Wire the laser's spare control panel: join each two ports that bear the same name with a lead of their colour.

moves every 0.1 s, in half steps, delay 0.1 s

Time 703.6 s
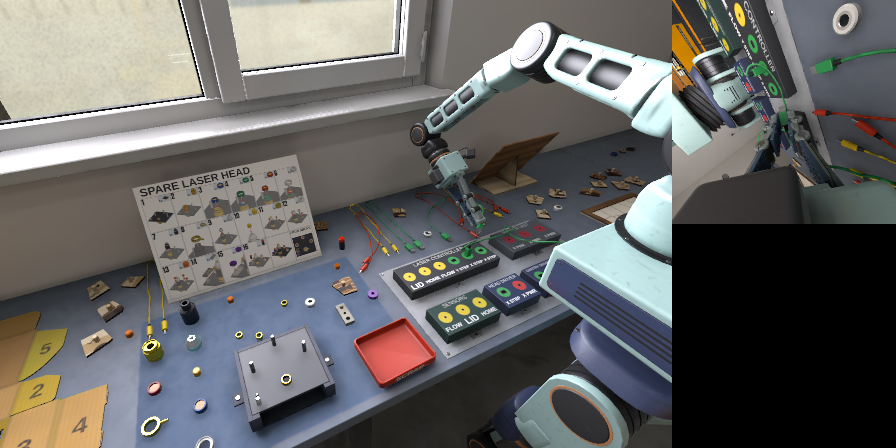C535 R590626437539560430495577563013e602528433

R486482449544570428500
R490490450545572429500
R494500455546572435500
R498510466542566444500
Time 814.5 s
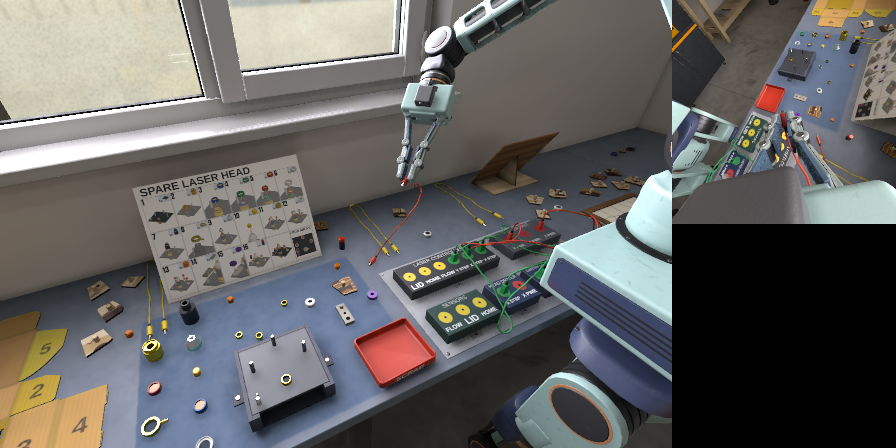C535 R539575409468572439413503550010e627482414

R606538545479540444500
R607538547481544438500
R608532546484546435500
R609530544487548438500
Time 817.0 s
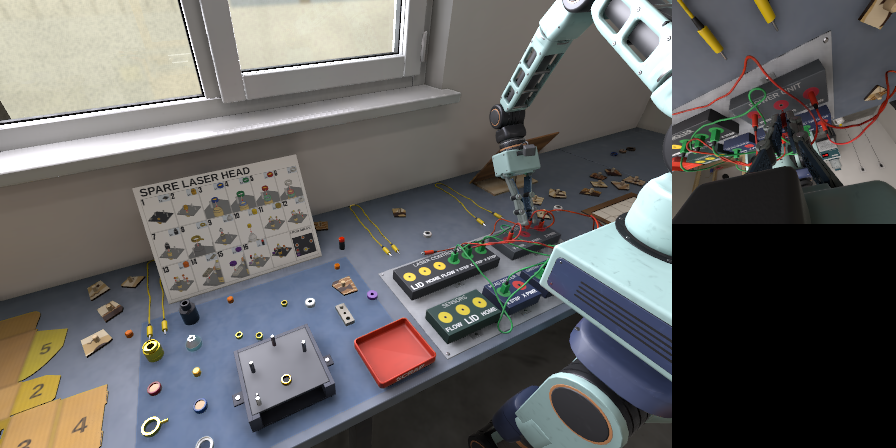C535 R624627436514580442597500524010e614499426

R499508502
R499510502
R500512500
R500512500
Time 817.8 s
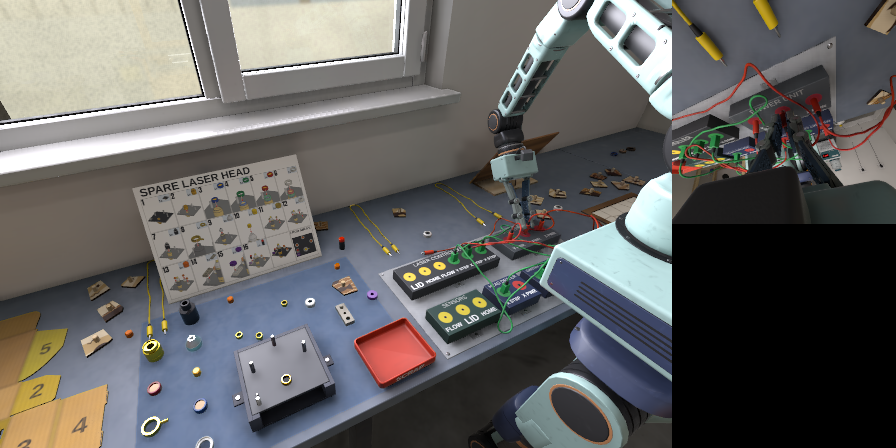C535 R624630436514580442597500524010e614502427

R500516500
R499518502
R499522502
R499524502
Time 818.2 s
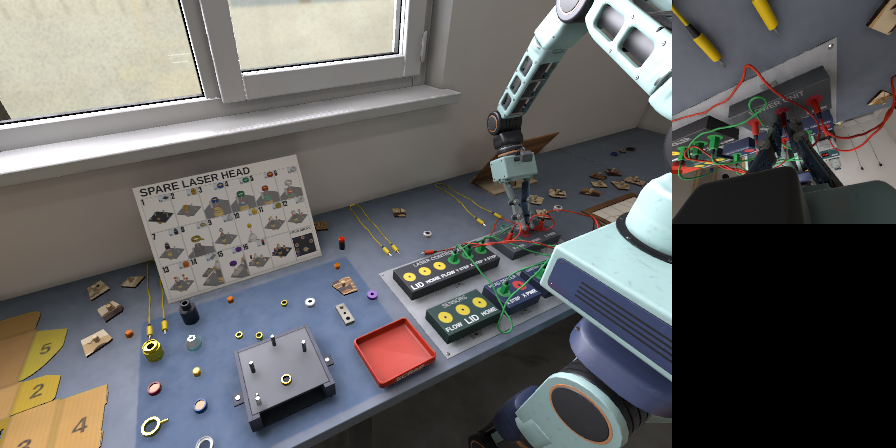C535 R624631436515580441597500524010e614504428

R499526502504500501500
R500526500
R500530500
R500502503500500500500
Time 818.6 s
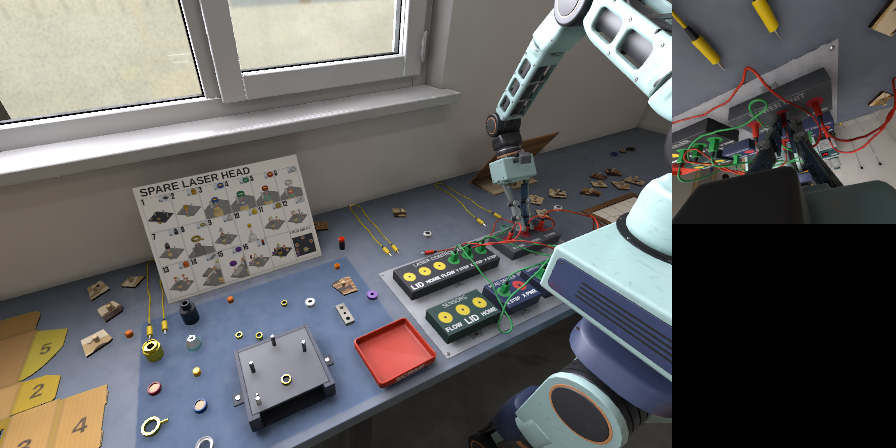C535 R624632436515579441597500524010e614505429

R499502502503500502500
hold
hold
hold
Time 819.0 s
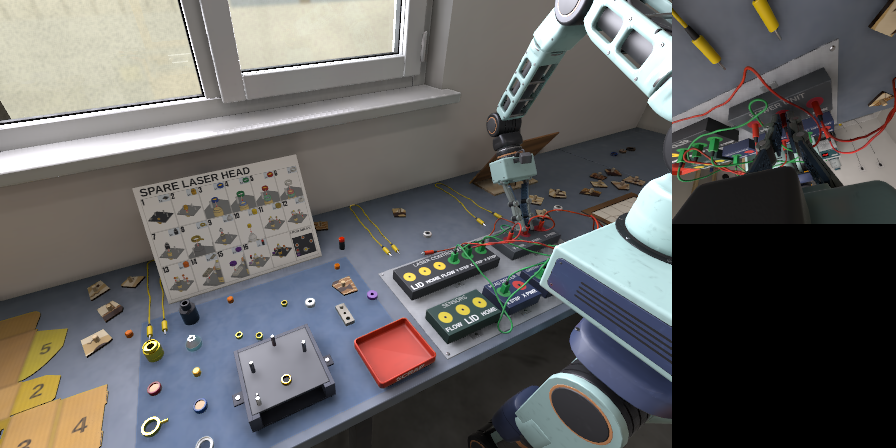C535 R624632436515580441597500524010e614504428

hold
R500500500504500501500
R500498500
hold
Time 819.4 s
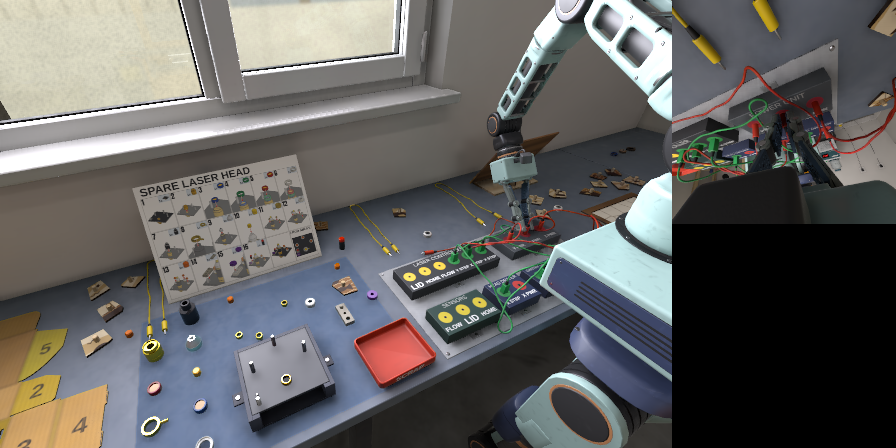C535 R624632436515580442597500525010e614504428

hold
R499498502500500500514
hold
hold
hold
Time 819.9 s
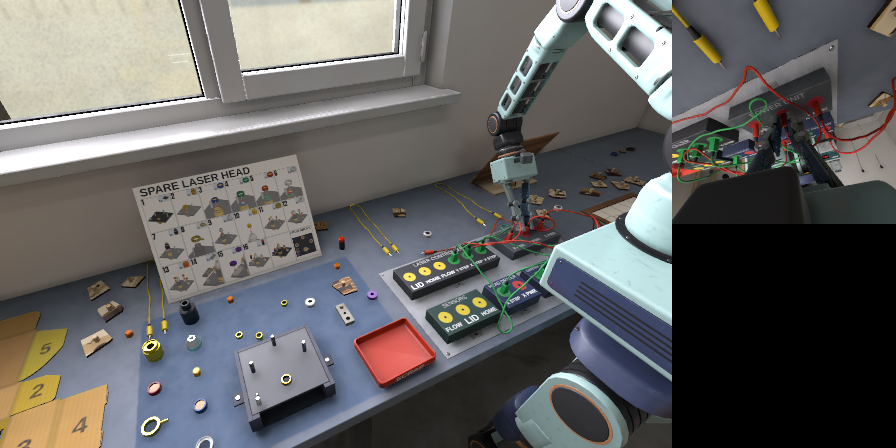C535 R624632436515581443597500525017e614503428

hold
hold
R499498504
R496492512
R488476519498498506500
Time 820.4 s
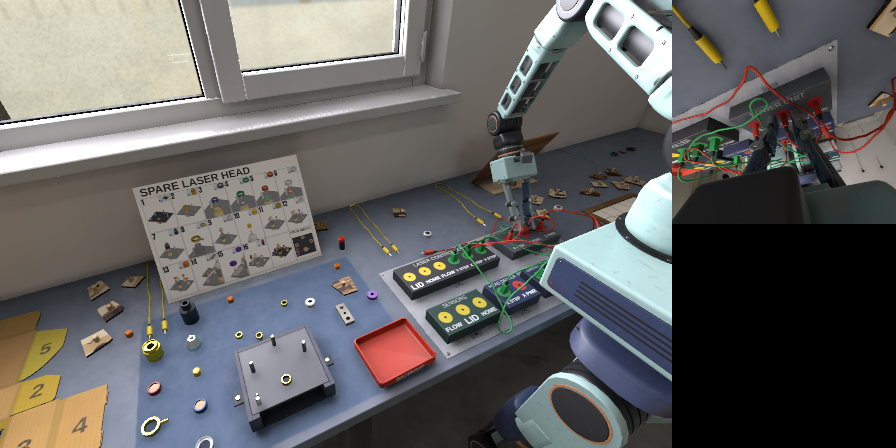C535 R623632437515581443597500524024e614503428

R479454524496494515500
R467432520496486529500
R456410509496478549500
R441402496498472563500
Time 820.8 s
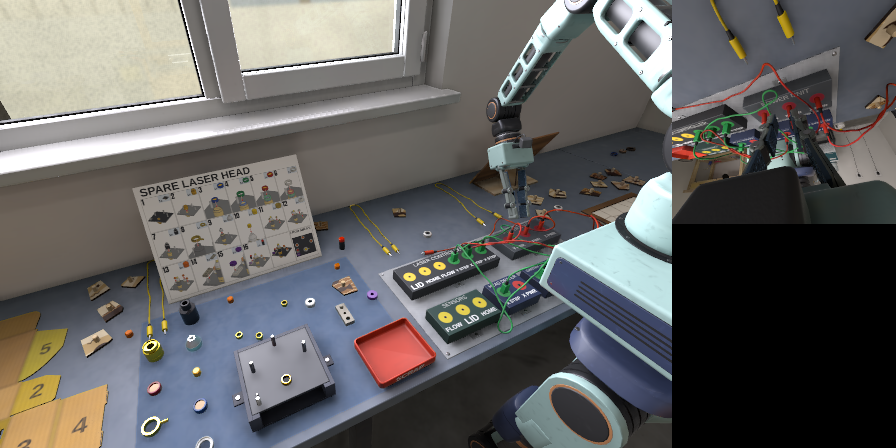C535 R619622441508581442595511530024e617499426

R425408484504468568500
R406436475511468568500
R392468471519468569500
R386502469526468565500
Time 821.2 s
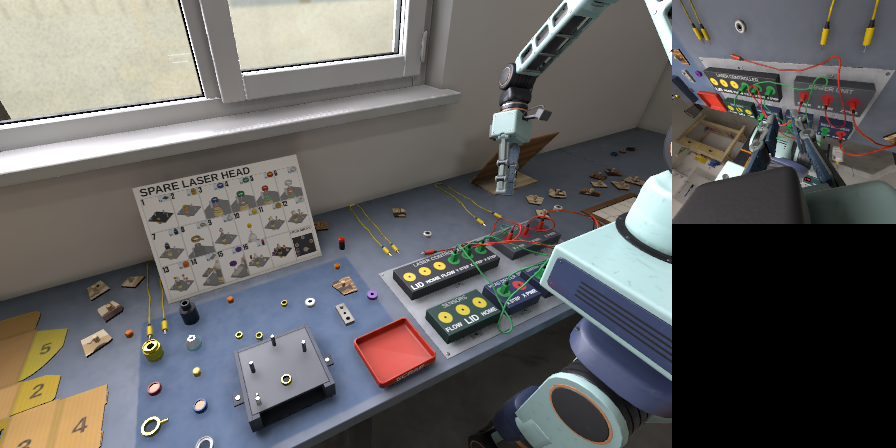C535 R603604438482581444570550551024e628486417

R388528469534470561500
R394550468541470558500
R406568469549470552500
R418578473556470545500
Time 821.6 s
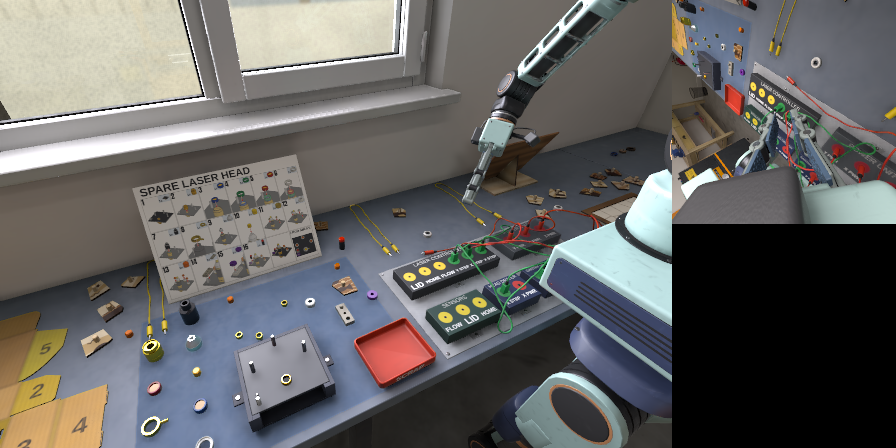C535 R579608432458580457528557578024e637485415

R428582473562470541500
R445574476560474530500
R462562481554478521500
R474550488542484514500
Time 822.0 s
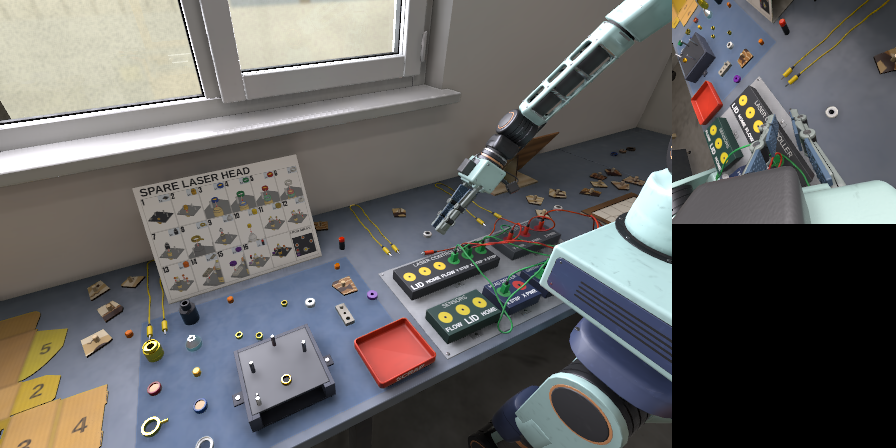C535 R564625427442579480495522598024e651499420

R485536494527490508500
R494522495515496504500
R498512496
R498506499
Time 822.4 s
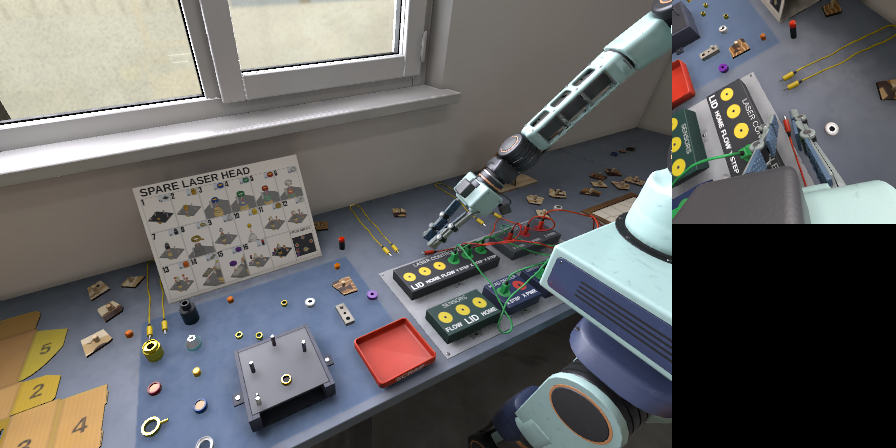C535 R559633425437578492486498599024e656510423

R494504501
R493504500
hold
hold
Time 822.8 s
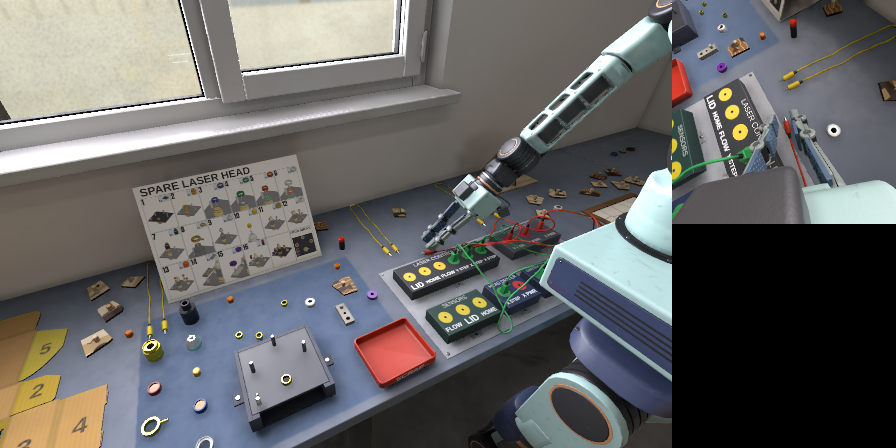C535 R559634425437577493486498599024e656511424

hold
R507504500500498500500
R513508502500496500500
R513512502500496500500
R509514502
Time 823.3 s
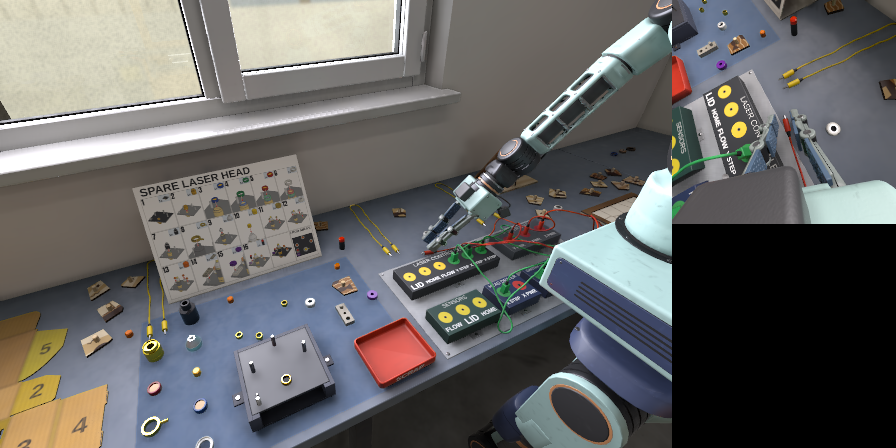C535 R560635425437577492485498599024e657512424

R504518501
R502518501
R500514500
R499510502
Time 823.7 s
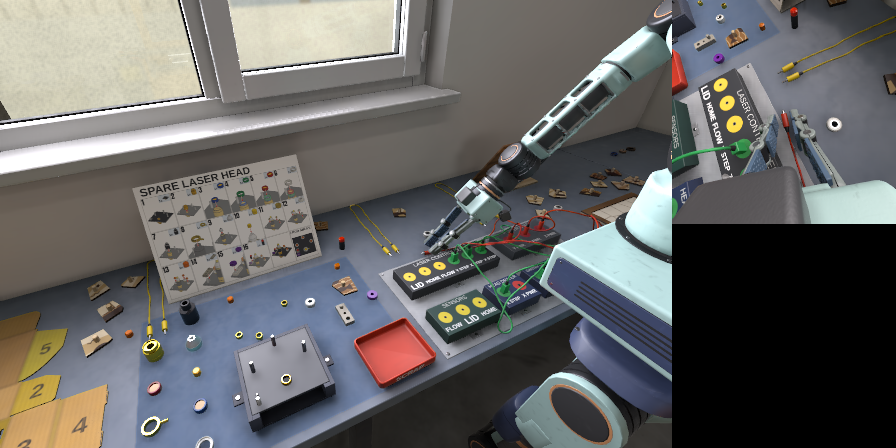C535 R561638425437577491484498599024e657515424

R499506512
R497502520
R496500525
R496502519
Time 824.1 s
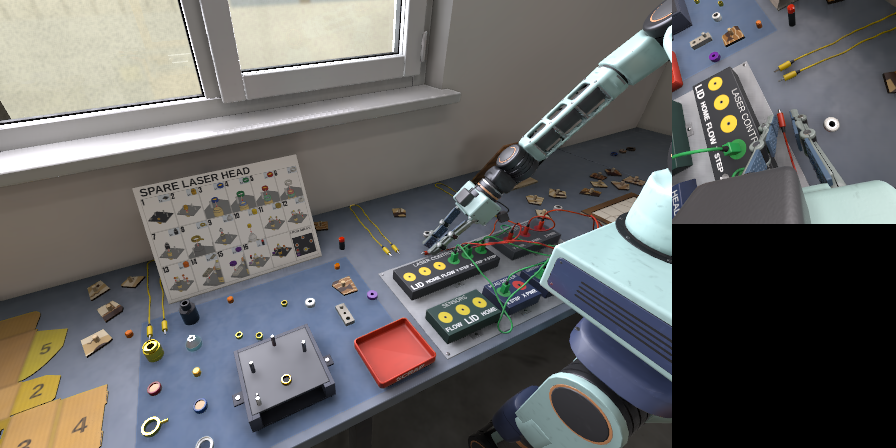C535 R561639428437577491484498599024e657516425

R496504512
R498504503
R500504500
hold
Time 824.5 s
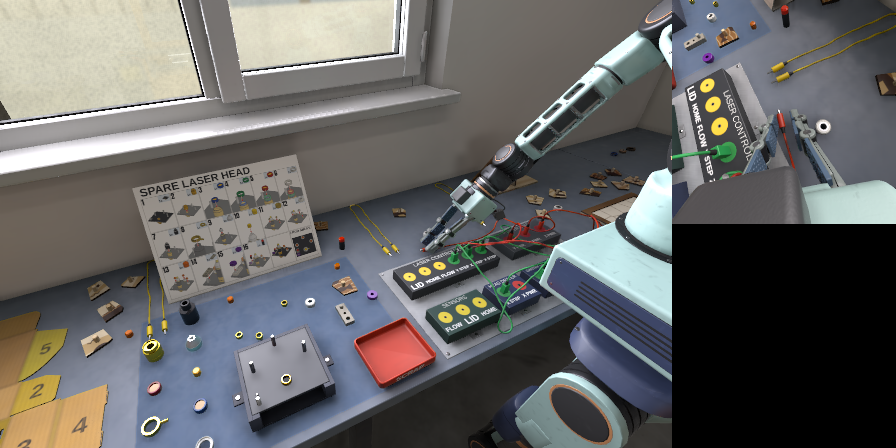C535 R560640430437578491484498599024e656517426

hold
R500502500500500500476
hold
hold
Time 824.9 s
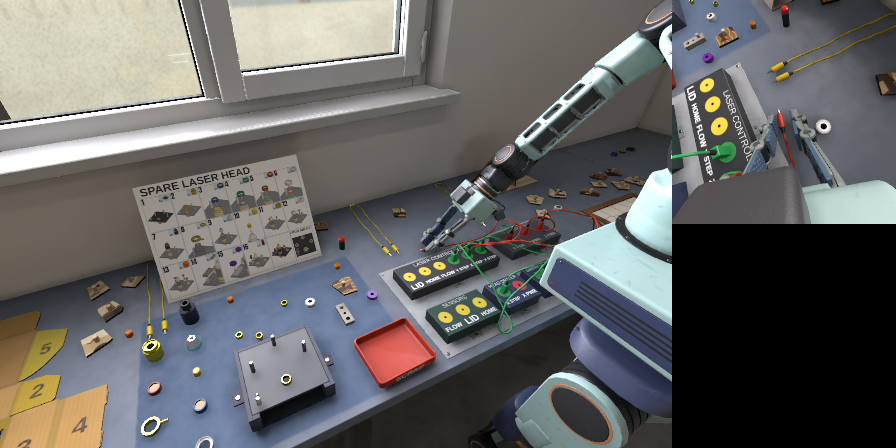C535 R560640430437577491484498599024e656517426

hold
R500500500
hold
hold
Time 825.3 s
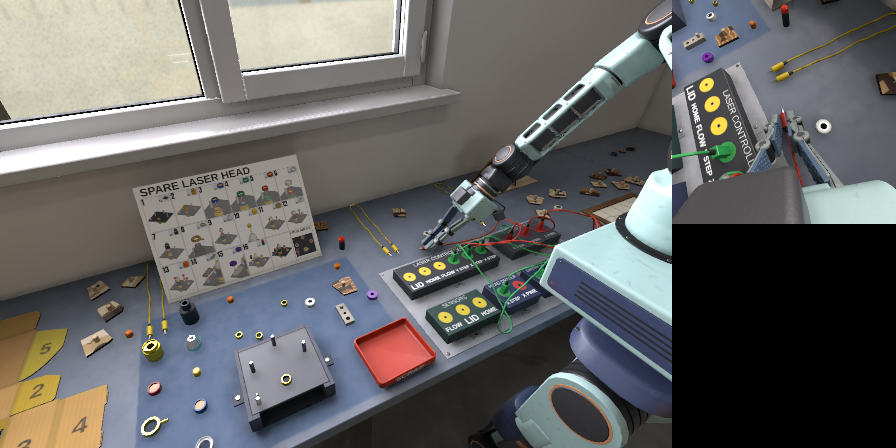C535 R560640430437577491484498599010e656517426

hold
hold
hold
R500490503
R501474506
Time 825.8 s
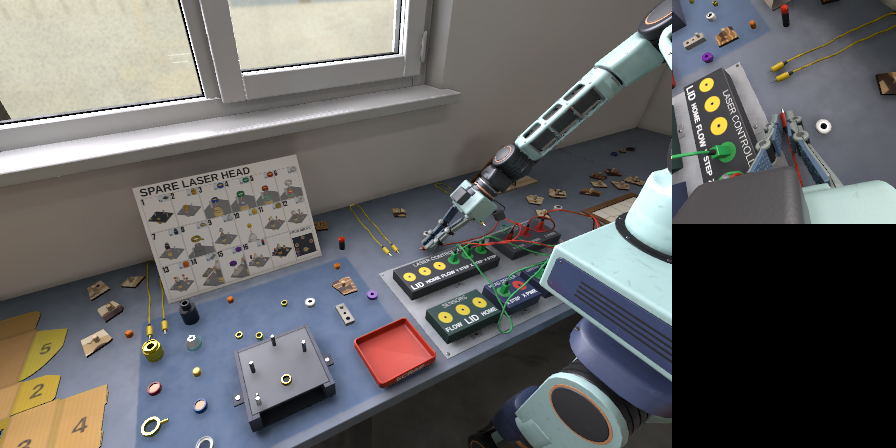C535 R560640430437577491484498599010e656517426

R502452511
R501430516498500499500
R504406515488504499500
R510390510472510497500
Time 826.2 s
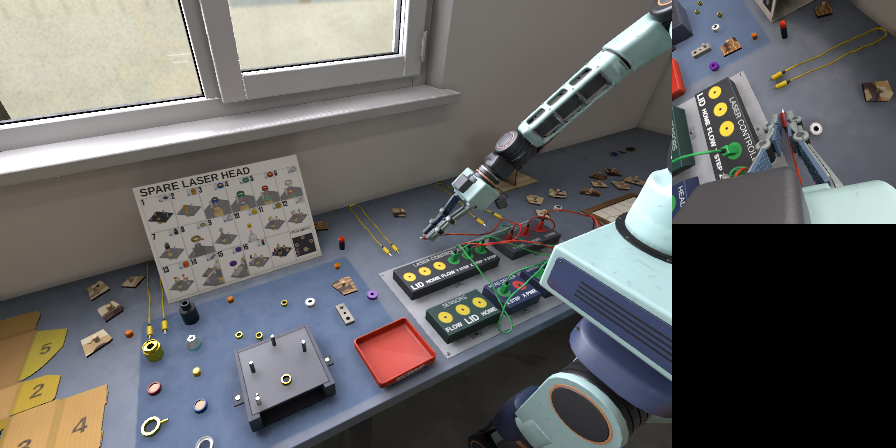C535 R561630432438578491484498599010e656508423

R523388492450518490500
R536398469432526481500
R550426443423530470500
R563458422421532459500
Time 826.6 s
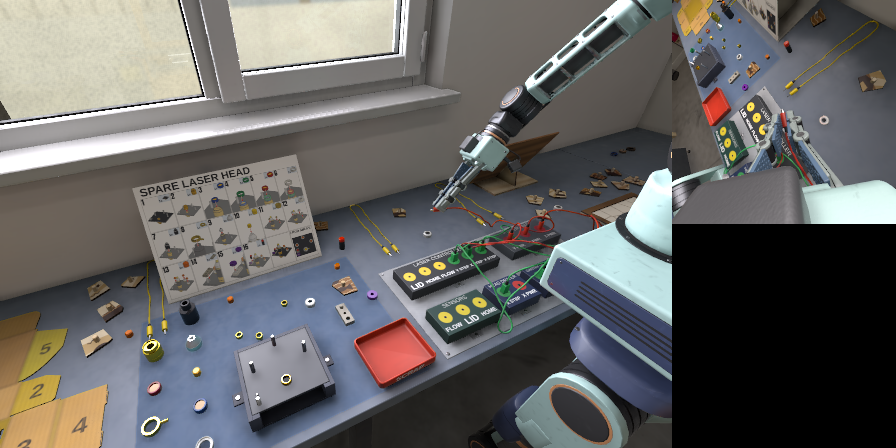C535 R566607430442577473498532595010e650488413

R570488410425532447500
R571508405432528434500
R571528405440526423500
R570548410449526412500
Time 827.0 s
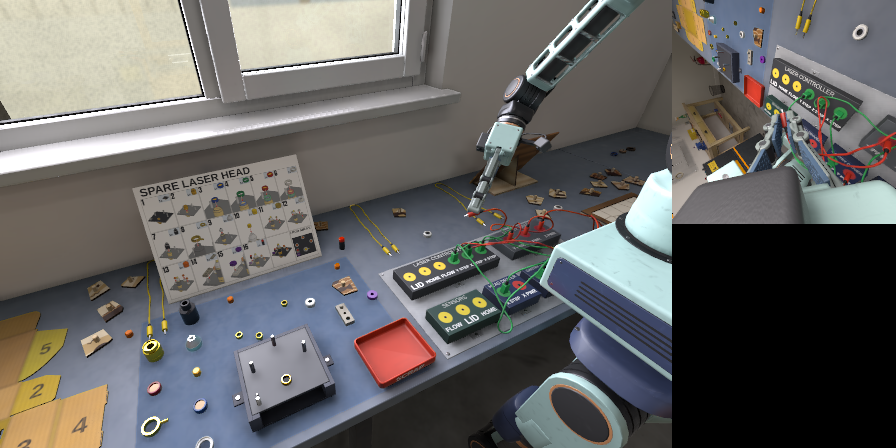C535 R580603412461573444538569562010e638481411

R557572430463524405500
R544588455476522402500
R528586479489516412500
R520572490499512424500
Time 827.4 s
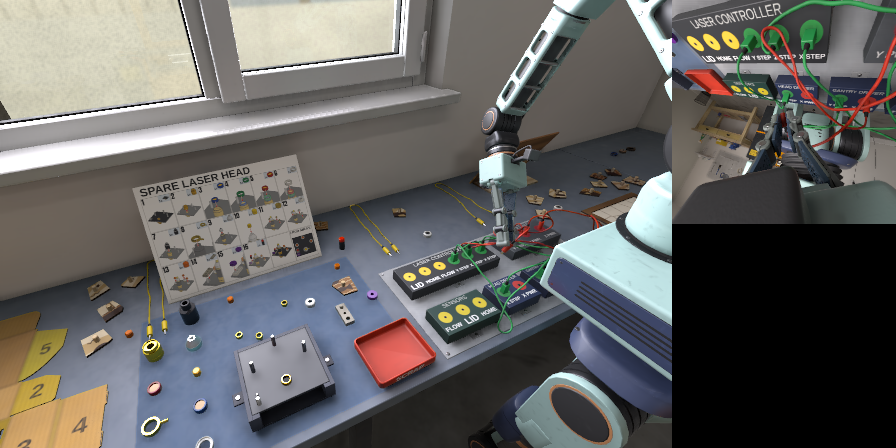C535 R592616397496568426587539531010e614489420

R511552496506508449500
R507532498505504474500
R507518498503502490500
R508510493
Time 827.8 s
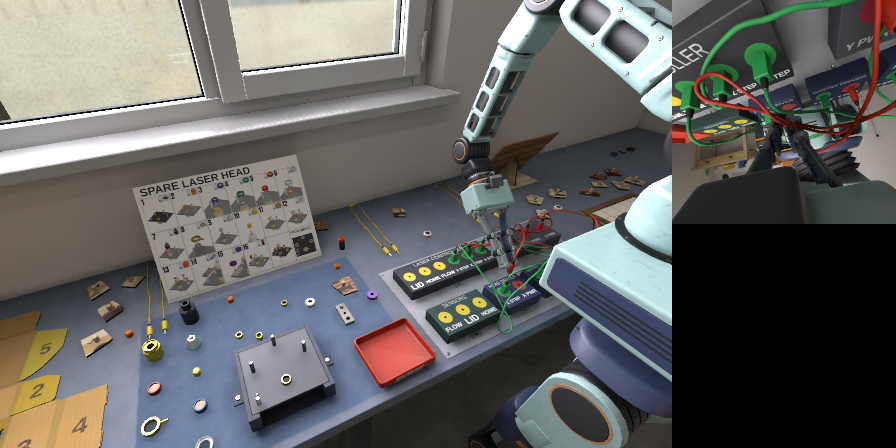C535 R594628396518565426597501525010e596500423

R512506481
R516502472500500500500
R514500475
R510500483
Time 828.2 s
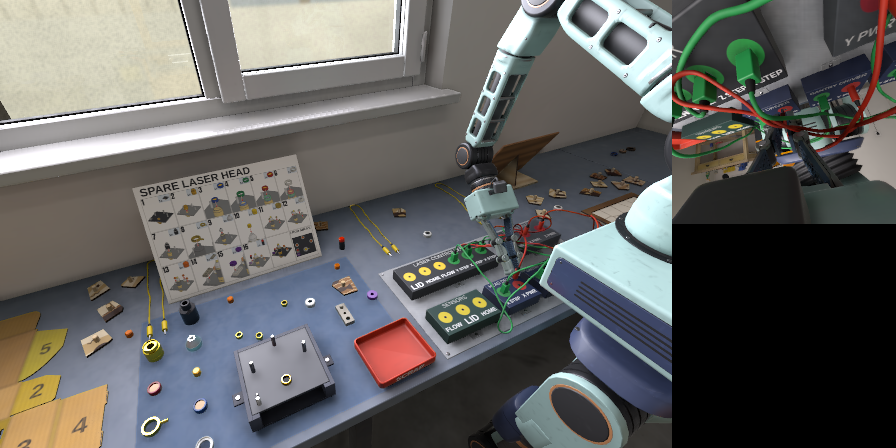C535 R597630392519565426597500524010e596501423

hold
R501502498
hold
hold
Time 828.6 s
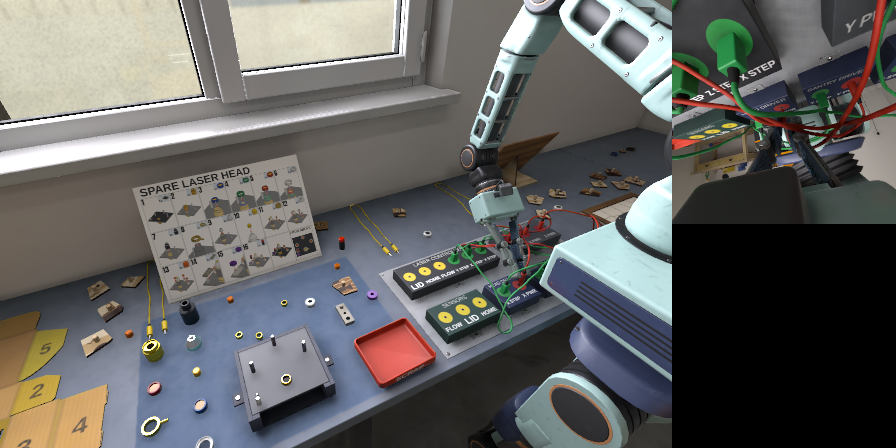C535 R598630390519565426597500524010e596500423

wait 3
R501502498
R501508498
R500510500
R499512502
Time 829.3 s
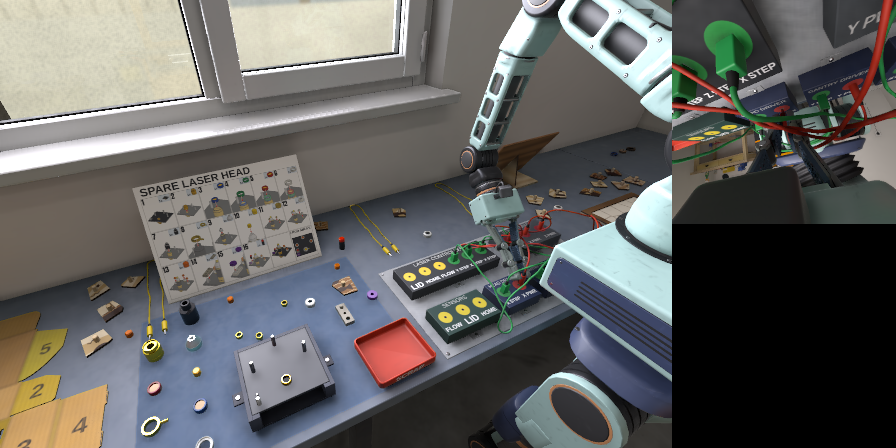C535 R598631390519565426597500524010e596501423

R499514502
R500520500
R500520500
R500522500
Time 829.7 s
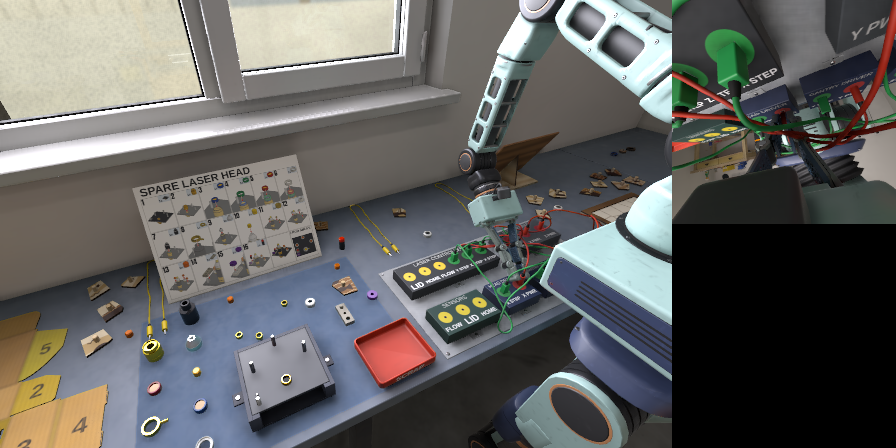C535 R598632390519563425597500524010e596503424

R501526498
R501526498
R500500500500500500500
R500500500504500501500
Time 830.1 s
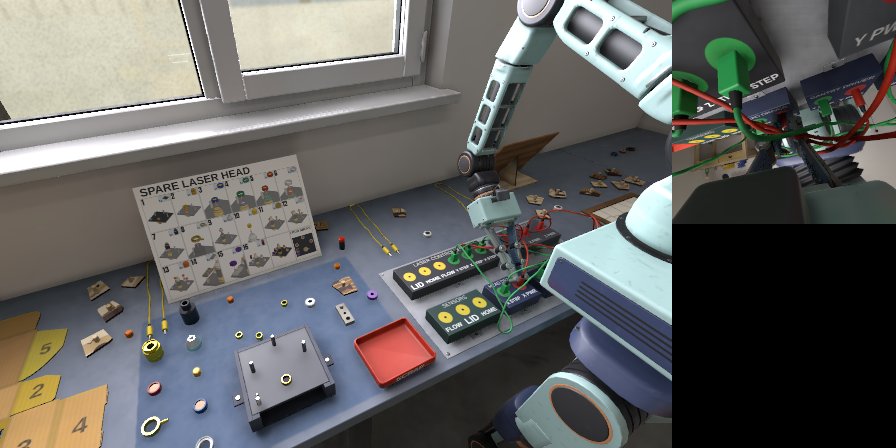C535 R598633390519562424597500524010e596505425

hold
hold
hold
hold
R500500500504500501500
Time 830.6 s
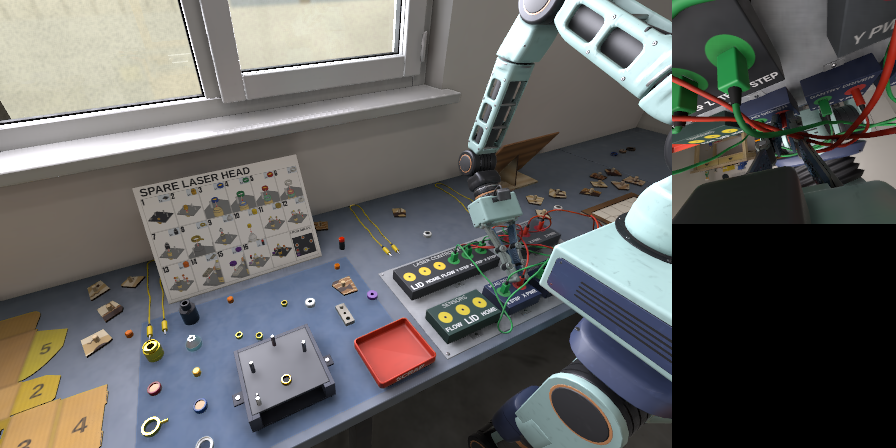C535 R598633390519564425597500524010e596503424

R501498498515500504500
R501496498525500506500
R500496500530500507500
R500496500528500506500
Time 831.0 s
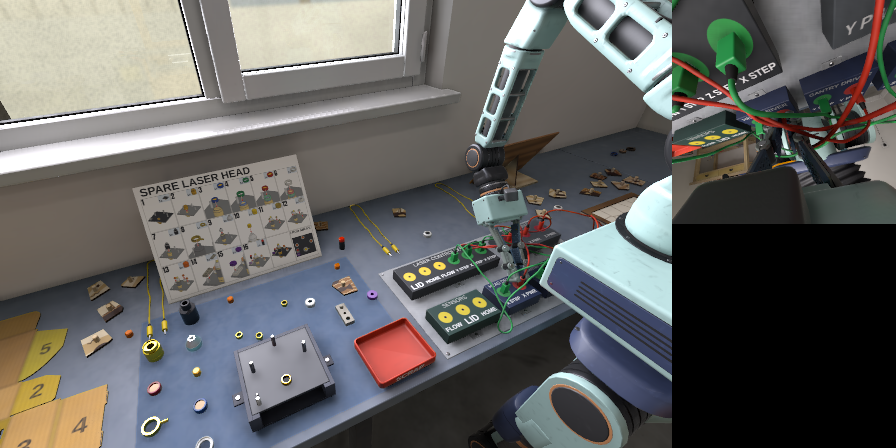C535 R598632389516573434597500524010e597497421

R499498502518500503500
R500500503
hold
hold
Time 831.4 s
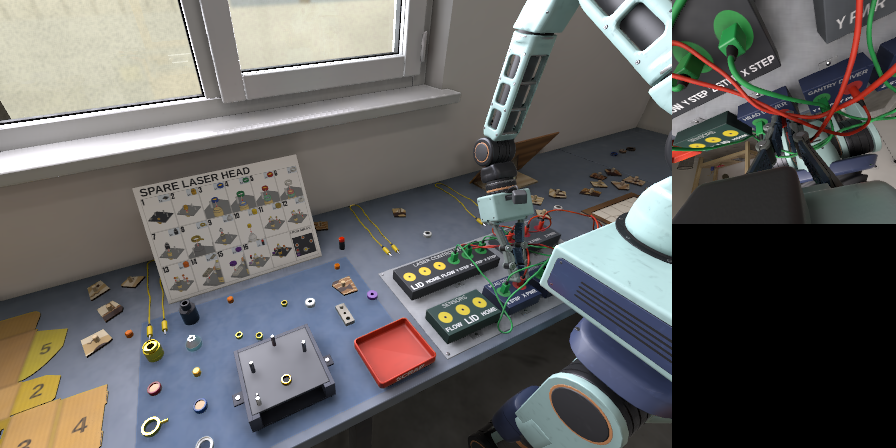C535 R598632389515580441597500524010e597490417

R500504503
R500506503
R500510503
R500514503
R500516503
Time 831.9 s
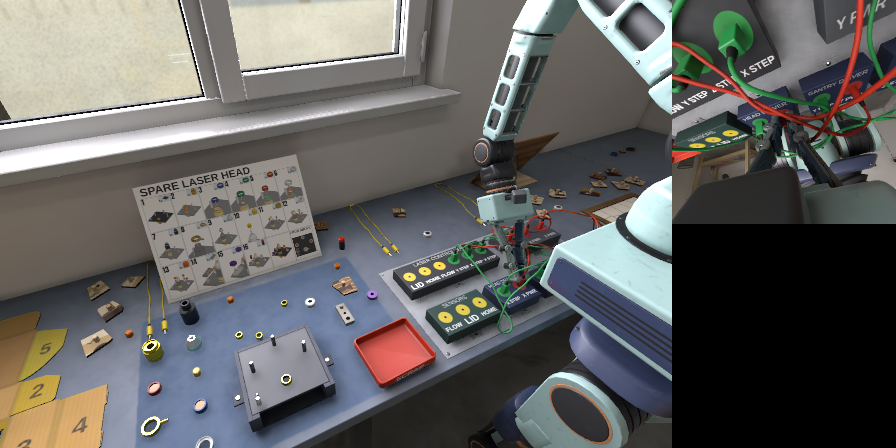C535 R598632389515579441597500524010e597491417

R500518503
R500520503
hold
hold
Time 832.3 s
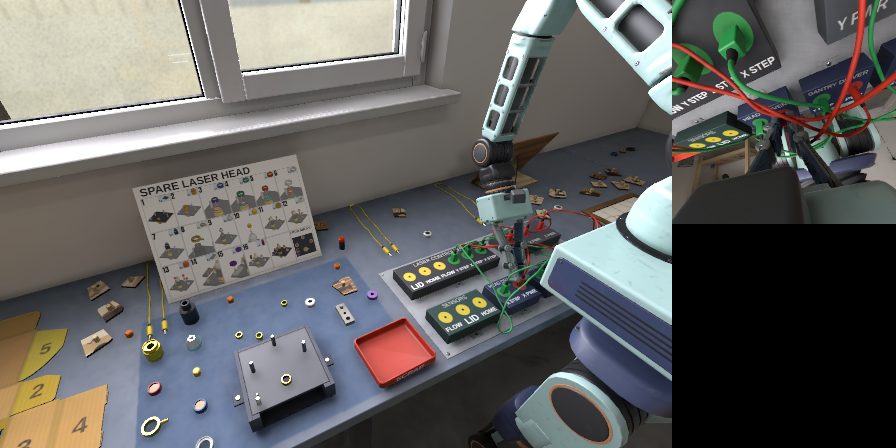C535 R598632389515578440597500524010e597491418

R499512502
R500504500
hold
hold
R500500500500500500500
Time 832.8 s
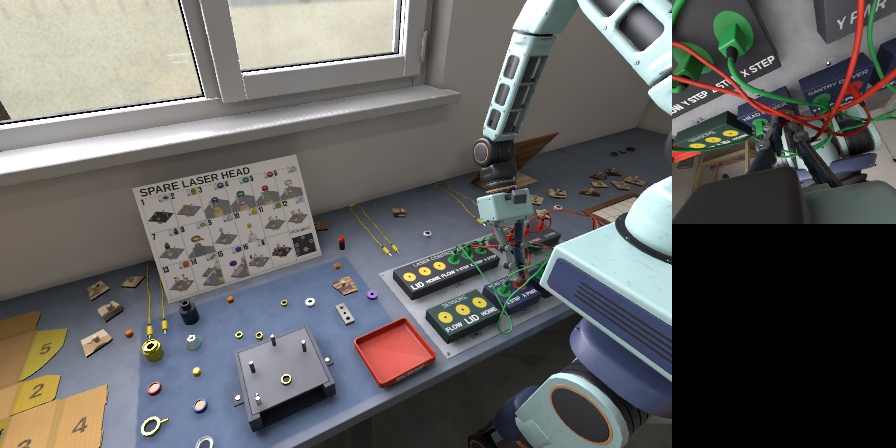C535 R598632389515579441597500524010e597490417

hold
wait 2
R500500500500500500514
hold
hold
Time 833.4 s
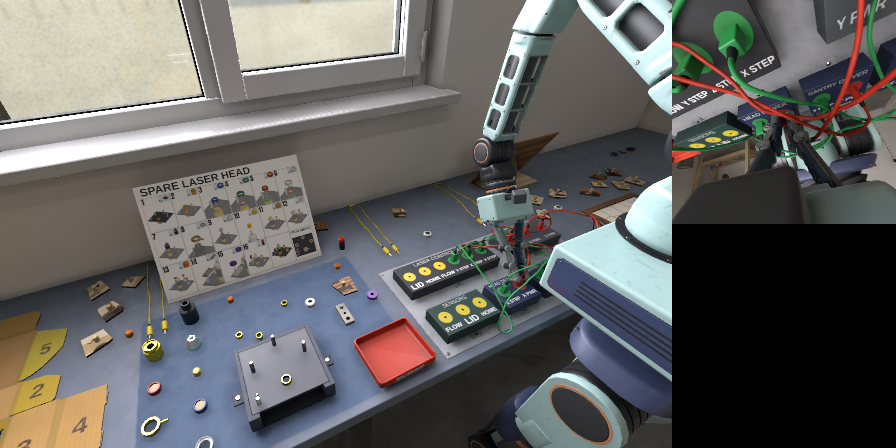C535 R598632389515579441597500524013e597490417

hold
hold
R500498507
R496492515502500501500
R494478528501490508500
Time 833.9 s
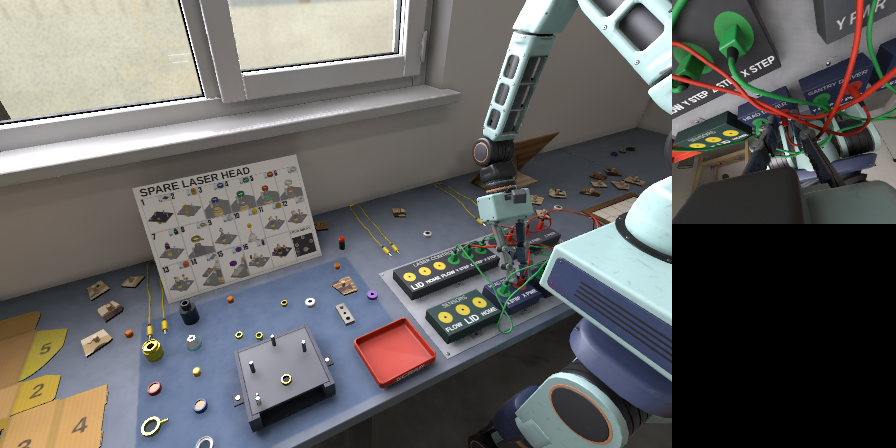C535 R598632390515579441597500524024e597490417

R491460538500478517500
R491438546494456531500
R491418548491434546500
R494410555490422553500
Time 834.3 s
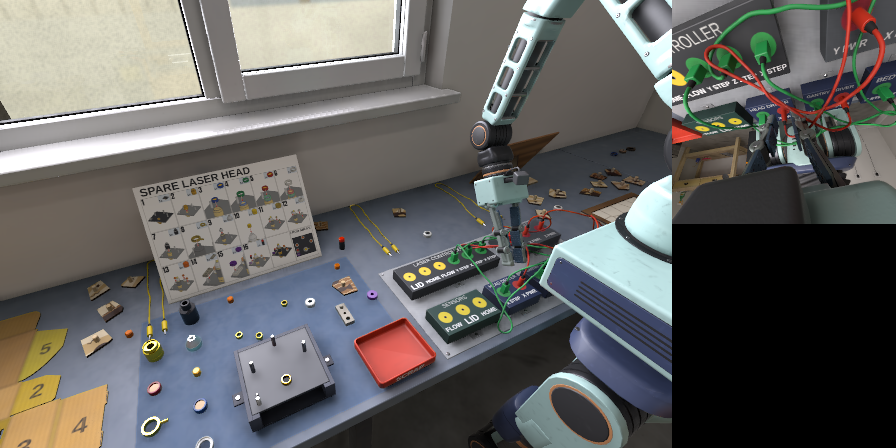C535 R597623397515581443590513541024e602484414

R500410560490414557500
R505428571488412556500
R507450588488412556500
R508484596486410555500
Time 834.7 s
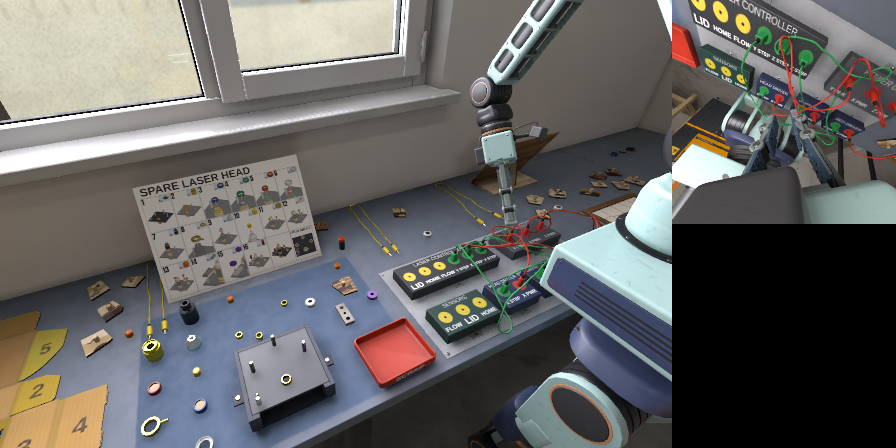C535 R597605411515583447538545581024e614475407

R511516596486410555500
R512544591486410555500
R514560585486410552500
R513568582485408554500
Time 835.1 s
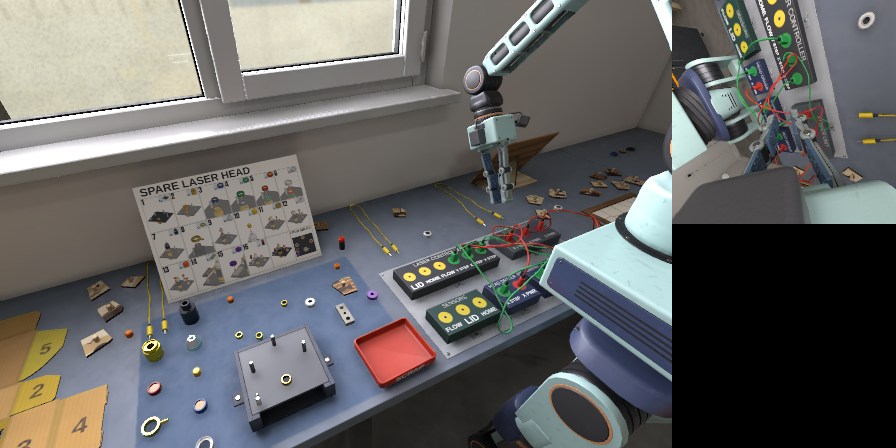C535 R599606431515585449462553576024e623485417

R513572577484410551500
R514572575482410551500
R512566571482412551500
R510556560482420547500
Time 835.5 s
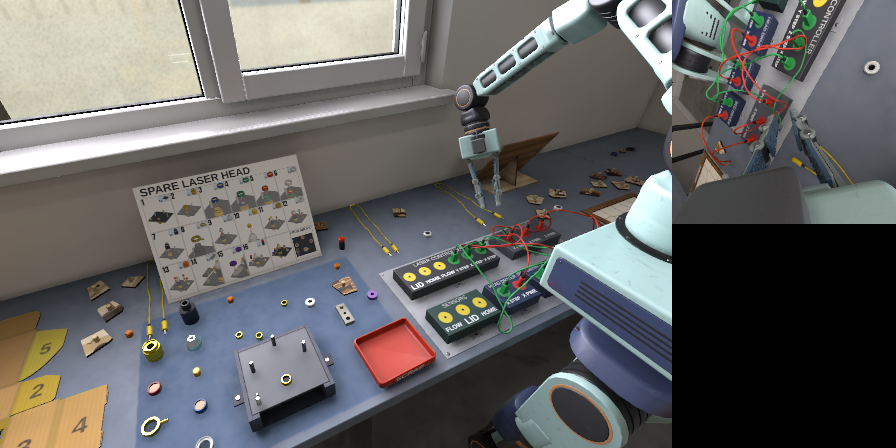C535 R602620449517584448408533523024e629507429

R508546546483432540500
R503534530488452526500
R502528517492472514500
R501516508495488506500
